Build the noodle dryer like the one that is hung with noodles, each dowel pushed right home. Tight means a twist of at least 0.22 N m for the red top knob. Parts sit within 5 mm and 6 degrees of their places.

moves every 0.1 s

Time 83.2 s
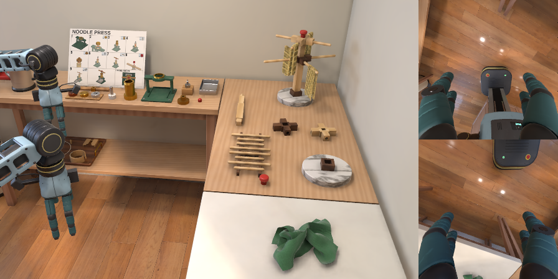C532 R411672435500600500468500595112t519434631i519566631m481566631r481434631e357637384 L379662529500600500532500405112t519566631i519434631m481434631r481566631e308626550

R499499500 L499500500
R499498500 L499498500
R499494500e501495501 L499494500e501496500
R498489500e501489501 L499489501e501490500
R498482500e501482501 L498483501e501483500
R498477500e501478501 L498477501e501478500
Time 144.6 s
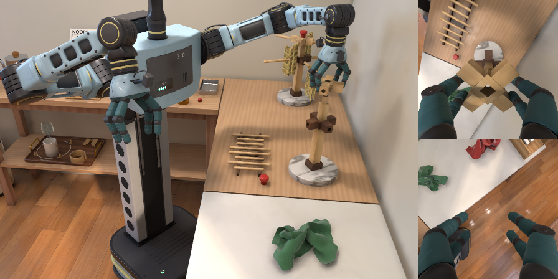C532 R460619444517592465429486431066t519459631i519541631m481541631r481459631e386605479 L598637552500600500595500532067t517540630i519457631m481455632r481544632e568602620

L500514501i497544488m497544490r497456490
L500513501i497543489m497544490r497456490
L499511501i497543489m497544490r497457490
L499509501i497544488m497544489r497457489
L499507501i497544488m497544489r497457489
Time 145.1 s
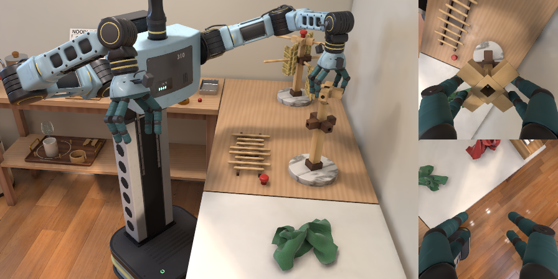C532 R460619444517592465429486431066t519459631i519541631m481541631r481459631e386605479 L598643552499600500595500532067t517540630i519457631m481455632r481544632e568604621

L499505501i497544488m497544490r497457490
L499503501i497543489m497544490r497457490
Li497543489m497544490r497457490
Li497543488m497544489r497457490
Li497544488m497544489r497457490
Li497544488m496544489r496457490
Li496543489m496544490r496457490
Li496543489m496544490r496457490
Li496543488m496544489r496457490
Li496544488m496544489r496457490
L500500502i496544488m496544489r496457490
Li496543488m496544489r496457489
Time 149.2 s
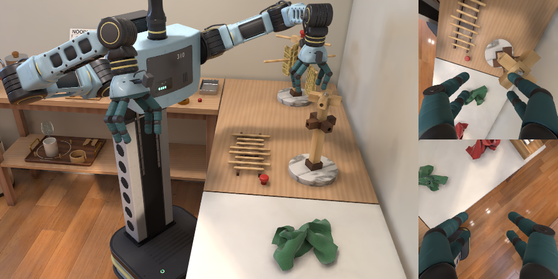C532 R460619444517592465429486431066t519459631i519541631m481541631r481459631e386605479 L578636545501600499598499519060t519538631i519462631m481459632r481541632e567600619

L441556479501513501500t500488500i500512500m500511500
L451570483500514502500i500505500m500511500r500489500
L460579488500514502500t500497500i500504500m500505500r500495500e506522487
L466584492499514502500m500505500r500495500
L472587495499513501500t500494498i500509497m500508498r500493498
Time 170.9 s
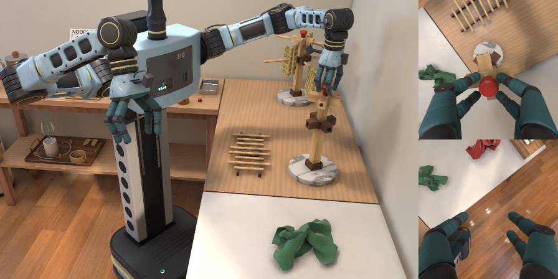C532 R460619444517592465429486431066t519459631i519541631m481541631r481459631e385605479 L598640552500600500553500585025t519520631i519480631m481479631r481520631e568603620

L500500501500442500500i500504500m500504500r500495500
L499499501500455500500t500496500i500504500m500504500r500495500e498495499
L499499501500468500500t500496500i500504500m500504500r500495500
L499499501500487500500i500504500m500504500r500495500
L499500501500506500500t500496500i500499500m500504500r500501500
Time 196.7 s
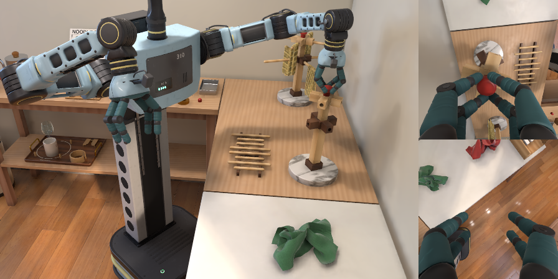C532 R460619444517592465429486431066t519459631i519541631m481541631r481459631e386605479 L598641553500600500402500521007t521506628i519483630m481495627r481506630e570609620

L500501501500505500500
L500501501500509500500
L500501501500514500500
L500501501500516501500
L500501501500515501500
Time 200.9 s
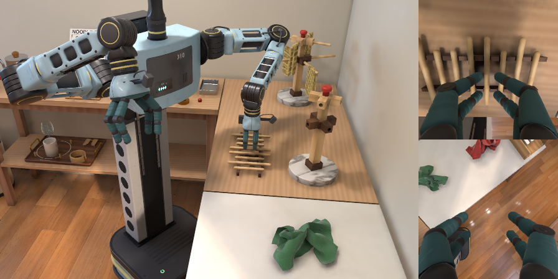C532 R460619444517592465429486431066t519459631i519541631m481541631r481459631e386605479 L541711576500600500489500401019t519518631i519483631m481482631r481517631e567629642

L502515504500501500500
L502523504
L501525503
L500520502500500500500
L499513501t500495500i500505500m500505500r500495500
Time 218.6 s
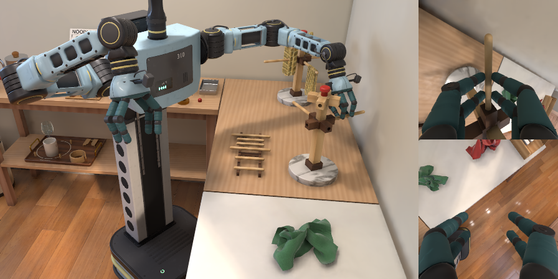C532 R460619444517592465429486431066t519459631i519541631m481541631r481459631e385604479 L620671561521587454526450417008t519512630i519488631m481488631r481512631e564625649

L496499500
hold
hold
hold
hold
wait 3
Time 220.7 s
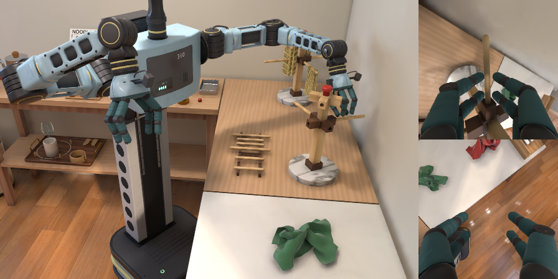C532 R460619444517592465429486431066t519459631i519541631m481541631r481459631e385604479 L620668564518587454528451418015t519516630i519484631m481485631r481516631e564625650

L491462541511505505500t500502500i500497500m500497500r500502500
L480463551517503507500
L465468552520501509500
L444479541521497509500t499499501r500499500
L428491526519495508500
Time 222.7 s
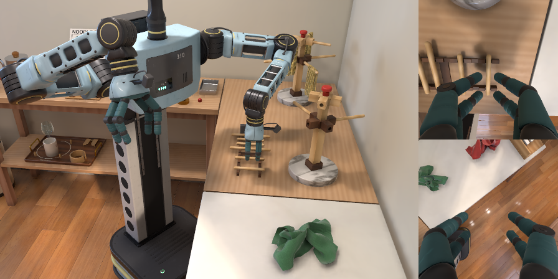C532 R460619443517592465429486431066t519459631i519541631m481541631r481459631e385604479 L540708551500600501490501401018t518517631i519482631m481483631r481517631e571631617

L498516500499502500500
L499508501
hold
hold
hold
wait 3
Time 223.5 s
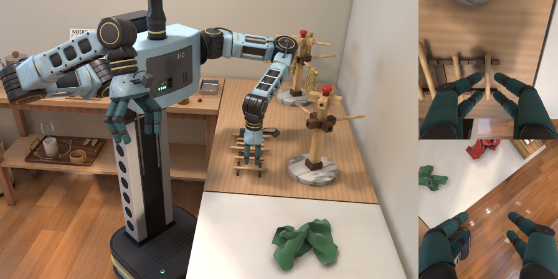C532 R460619444517592465429486431066t519459631i519541631m481541631r481459631e385604479 L540711550500600500488500401018t518517631i519482631m481483631r481517631e571633616

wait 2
L501509502
L501517503
L501524503
L500525502
L500519501
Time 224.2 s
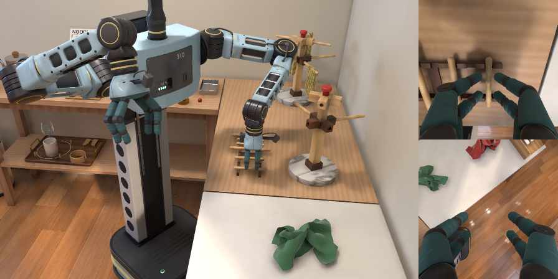C532 R460619444517592465429486431066t519459631i519541631m481541631r481459631e385604479 L540717551500600500488500401018t518517631i519482631m481483631r481517631e571635616

L500513501500500500500t500494500i500504500m500504500r500496500
hold
Li500504500m500504500r500496500
Lt500494499i500504500m500505500r500496500
Lt500499499i500502500r500496500
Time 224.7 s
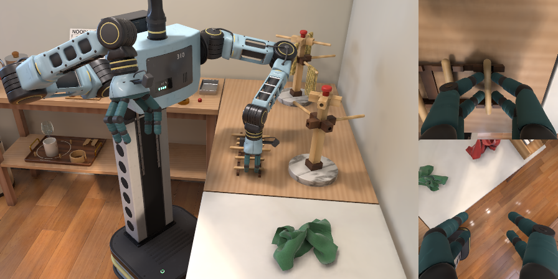C532 R460619444517592465429486431066t519459631i519541631m481541631r481459631e385604479 L540720551500600500488500401010t518511631i519486631m481487631r481513631e571637615

Li500499500m500499500r500496500
Lt500497499i500504499m500504499r500497499
Lt500493498i500509497m500508497r500493497
hold
Lm500508497r500493497
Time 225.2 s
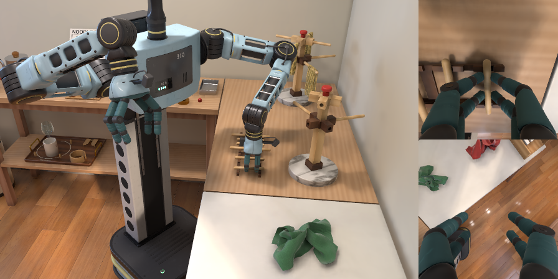C532 R460619444517592465429486431066t519459631i519541631m481541631r481459631e385604479 L540720551500600500488500401008t518510631i519486631m481488631r481512631e571637615

hold
L499495501
L499484501
L502468504500497500500
L506450511501493501500
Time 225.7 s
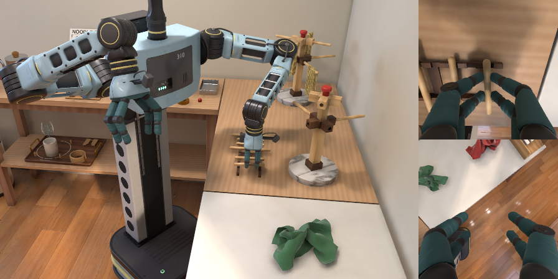C532 R460619443517592465429486431066t519459631i519541631m481541631r481459631e385604479 L541714551500600500490500401008t518510631i519486631m481488631r481512631e571635616

L513438521501487501500
L519430531501481501500
L525429539501475500500
L531430544501471500500
L536434545501468500500
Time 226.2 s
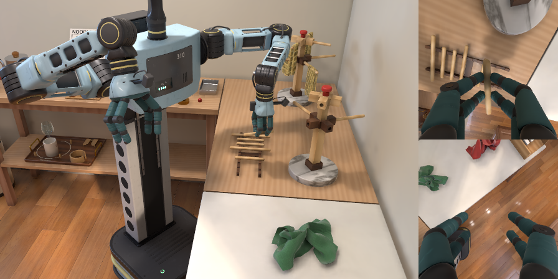C532 R460619444517592465429486431066t519459631i519541631m481541631r481459631e385604479 L550686565500600500521500402008t518510631i519486631m481488631r481512631e569625636

L542437543500466500500
L549441541500465500500
L556444537500465500500
L562449533501465500500
L568454528501467499500
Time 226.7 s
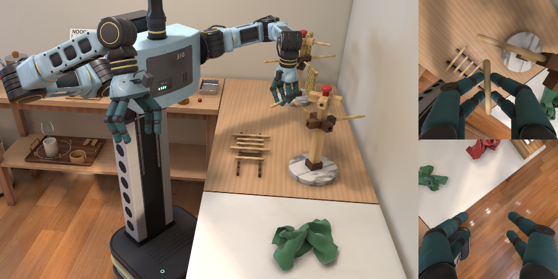C532 R460619444517592465429486431066t519459631i519541631m481541631r481459631e385604479 L572663580499600499564500423008t518510631i519486631m481488631r481512631e561622654

L574460522501470499500
L579465517501473499500
L580472511501476499500e511488477
L577478505501480499500
L564485499501485499500
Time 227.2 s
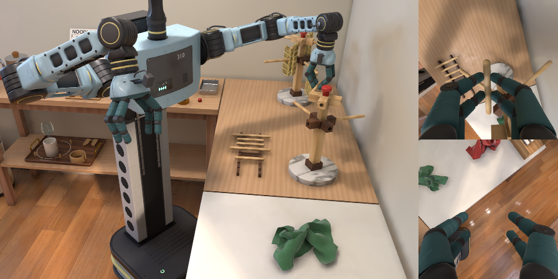C532 R460619444517592465429486431066t519459631i519541631m481541631r481459631e385604479 L603651585498600500587501450008t518510631i519486631m481488631r481512631e564619648

L545490494500489498500
L525495492500493498500
L510497493
L502499495
hold
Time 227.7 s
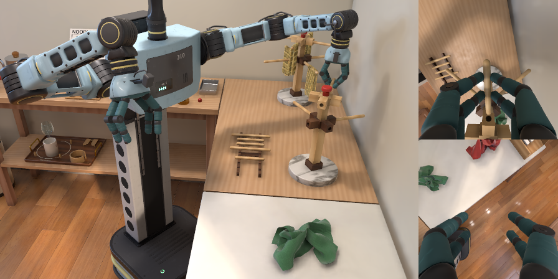C532 R460619444517592465429486431066t519459631i519541631m481541631r481459631e385604479 L612649582500600500590500457008t518510631i519486631m481488631r481512631e567616640

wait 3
L499499500
hold
L499499499500502500500
L500499498500503500500
L500499497500504500500
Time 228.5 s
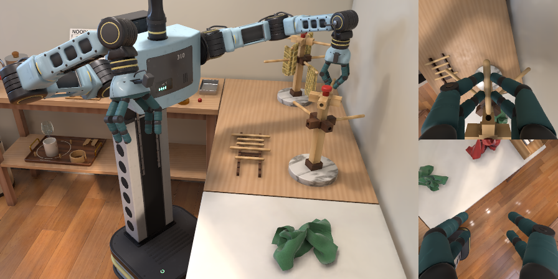C532 R460619444517592465429486431066t519459631i519541631m481541631r481459631e385604479 L612649581500600500589500455008t518510631i519486631m481488631r481512631e568616640

L499498495500504500500
L496498490t500496498i500509496m500509496
L492497485501502499500
L490496481503501498500
L489495481505500498500
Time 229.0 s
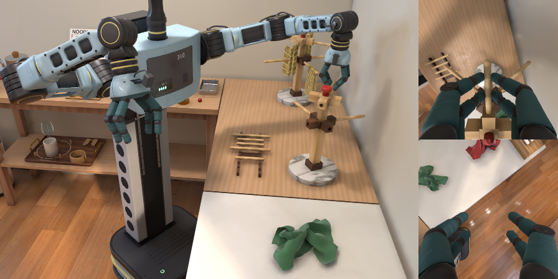C532 R460619444517592465429486431066t519459631i519541631m481541631r481459631e385604479 L610648576501600502588500452008t518511631i519487630m481488631r481512631e568615636

L489496482504500498500
L490497484m500507497
L491499485
L492500486
L493500488
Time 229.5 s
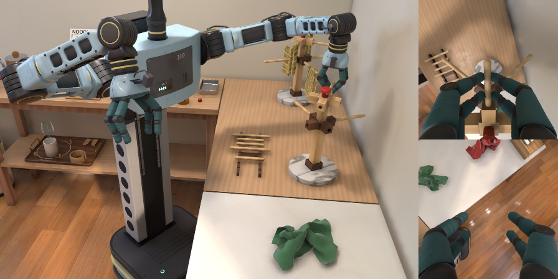C532 R460619444517592465429486431066t519459631i519541631m481541631r481459631e385604479 L607648569502600505588500452008t518511631i519487630m481488631r481512631e569614631

L494500491
hold
hold
hold
hold
hold
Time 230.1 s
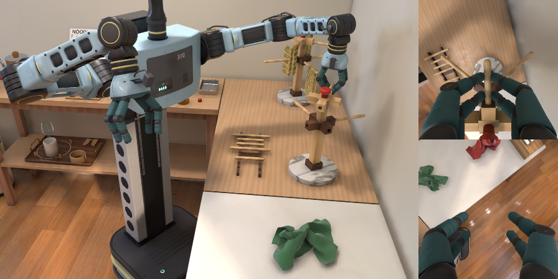C532 R460619444517592465429486431066t519459631i519541631m481541631r481459631e386604479 L606648568502600505588500452008t518511631i519487630m481488631r481512631e570614630

L500500503499500501500
L502501507497499501500
L503502510497499501500
L503502510497499501500t500496499i500506498m500505498r500494498
L501502507498499501500t500499499i500502499m500502499r500498499
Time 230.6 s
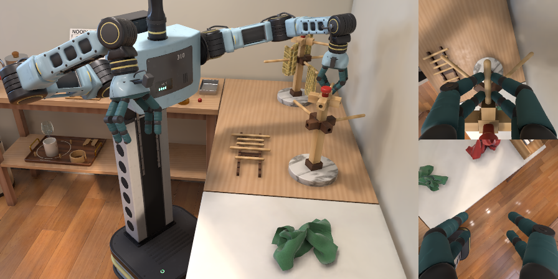C532 R460619444517592465429486431066t519459631i519541631m481541631r481459631e385604479 L607649570501600502588500453008t518511631i519487631m481488631r481512631e569615632

L500499504t500501500i500499500m500499500r500501500
L499491502t500503500i500497500m500497500r500503500
L498481502499501499500t500505500i500495500m500495500r500505500
L493476505498504495500t500510500i500492500m500492500r500508500
L484477511496509491500t500504500i500499500m500498500r500503500
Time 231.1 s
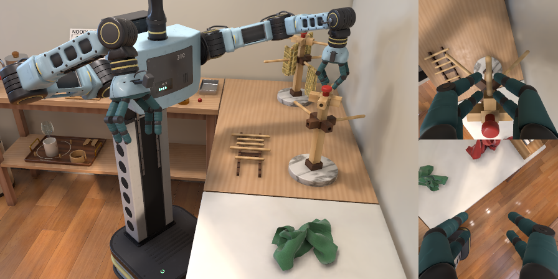C532 R460619444517592465429486431066t519459631i519541631m481541631r481459631e385604479 L606643571503600500587497451021t518518631i519481631m481482631r481518631e569614633

L467485520496512490500
L450496525497515492500
L436514522499516496500i500501500m500501500
L430532514501518501500
L430547503503520504500
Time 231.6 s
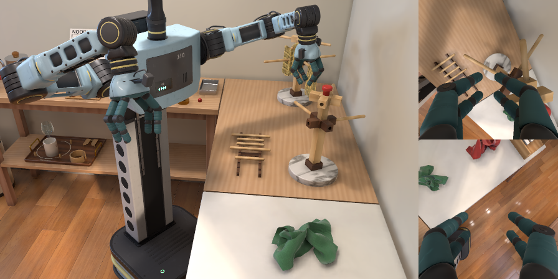C532 R460619444517592465429486431066t519459631i519541631m481541631r481459631e386604479 L585647578512599495574488434019t518518631i519483631m481483631r481518631e563618650

L433557495504523506500
L437562490504527507500
L440565488504530506500
L443566487504533506500e506506488
L446568486503536505500e510506481
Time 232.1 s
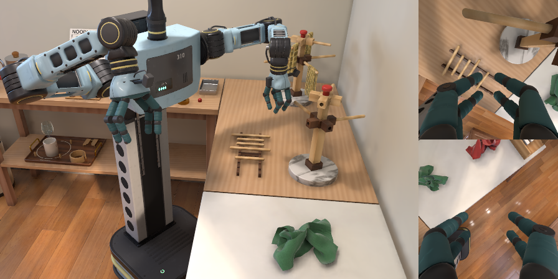C532 R460619444517592465429486431066t519459631i519541631m481541631r481459631e386604479 L560672574504600499543497410019t518518631i519483631m481483631r481518631e563623651

L449570485502538504500e513508475
L453572486502538503500e514512469
L459572489501535502500
L467568492500530502500
L478556495500521501500
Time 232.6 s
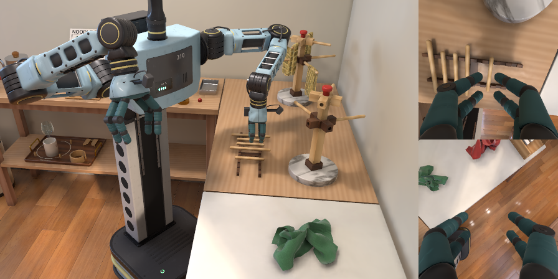C532 R460619444517592465429486431066t519459631i519541631m481541631r481459631e386604479 L544701568500600501495501400019t518518631i519483631m481483631r481518631e568628639

L488542498499512501500
L495527500
L498515501
L499507501
hold
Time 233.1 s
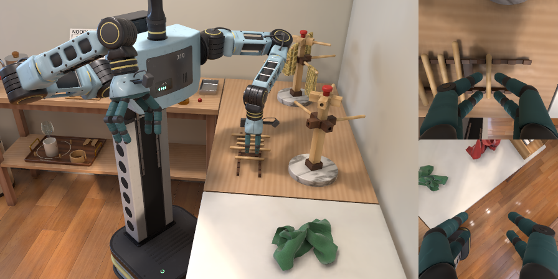C532 R460619444517592465429486431066t519459631i519541631m481541631r481459631e386604479 L542710568500600500488500401019t518518631i519483631m481483631r481518631e569632635

hold
hold
hold
hold
hold
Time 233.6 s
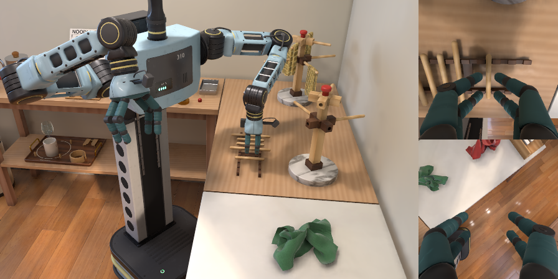C532 R460619444517592465429486431066t519459631i519541631m481541631r481459631e386604479 L542710568500600500489500401019t518518631i519483631m481483631r481518631e569632635

hold
hold
hold
hold
L500510501500501500500
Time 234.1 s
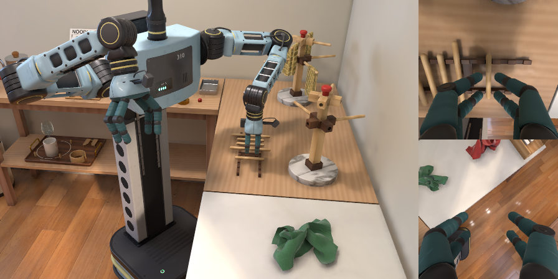C532 R460619444517592465429486431066t519459631i519541631m481541631r481459631e386604479 L542710568500600500489500401019t518518631i519483631m481483631r481518631e569632635

L501519501
L501526501500501499500
L500525500
L499519500
L499512501t500495500i500504500m500504500r500495500
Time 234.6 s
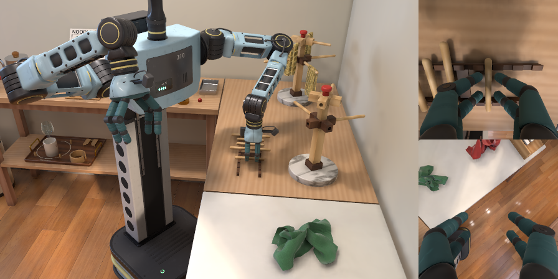C532 R460619444517592465429486431066t519459631i519541631m481541631r481459631e386604479 L542720568500600500488500401019t518518631i519483631m481483631r481518631e569635633

L499506501
Lt500495500
Lt500495500i500504500m500504500r500495500
L500500501t500495500i500504500m500504500r500495500
Lt500499500i500499500m500500501r500499500
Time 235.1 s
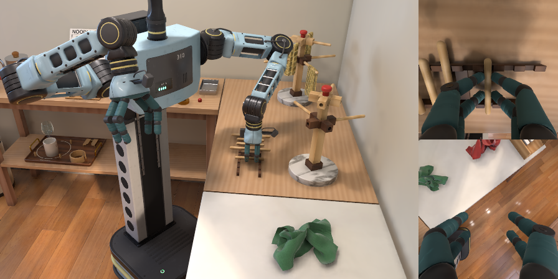C532 R460619444517592465429486431066t519459631i519541631m481541631r481459631e386604479 L542721568501600500488500401009t518511632i519486631m481487631r481512632e569636632

Lt500497498i500505498m500505498r500495498
Lt500495497i500509496m500509496r500492496
hold
Li500508497m500508497r500493497
hold
Lm500507497
hold
